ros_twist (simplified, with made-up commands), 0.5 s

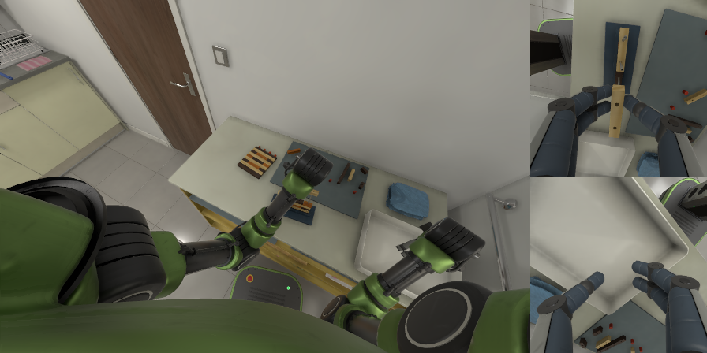R 330 -447 156, 0 0 -100, -54 84 0, 35, tips 0 -27 146, 12 25 147, -12 25 147. L 449 -57 222, 0 0 -100, 99 -14 0, 12, tips 0 13 145, 12 -16 146, -12 -15 147. Base. Camera 101 13 801, 53 12 -84, 21 -98 0

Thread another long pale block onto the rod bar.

right_twist: {linear: {x: 0.000, y: 0.000, z: 0.000}, angular: {x: 0.00, y: 0.00, z: 0.00}}
right_gripper: {position: 0.035}
right_thumb: {thumb_x: 0.000, thumb_y: 0.000, thumb_z: 0.000}
right_index: {index_x: 0.000, index_y: 0.000, index_z: 0.000}
right_middle: {middle_x: 0.000, middle_y: 0.000, middle_z: 0.000}
left_twist: {linear: {x: 0.003, y: -0.002, z: -0.020}, angular: {x: 0.01, y: 0.06, z: -0.03}}
left_gripper: {position: 0.000}
left_thumb: {thumb_x: 0.000, thumb_y: 0.000, thumb_z: 0.000}
left_index: {index_x: 0.000, index_y: 0.000, index_z: 0.000}
left_middle: {middle_x: 0.000, middle_y: 0.000, middle_z: 0.000}
cmd_vel: {linear: {x: 0.000, y: 0.000}, angular: {z: 0.000}}
